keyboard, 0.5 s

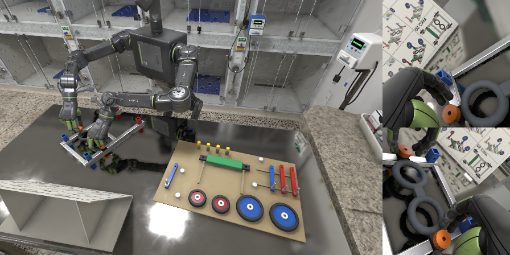R -560 680 712, 0 100 -4, 5 -4 -100, 34, tips 15 22 124, 24 71 126, 6 72 125, -10 40 65, -21 39 59. L -409 679 597, -3 100 -4, 51 5 86, 34, tips 15 -22 124, 23 -71 125, 6 -71 125, -10 -40 64, -21 -39 58. Base. Camera 725, 1 69 73, 100 -1 0

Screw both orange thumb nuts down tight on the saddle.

R> a1 f1 k1 q41 little -1 0 1 L> f1 w1 q41 x1
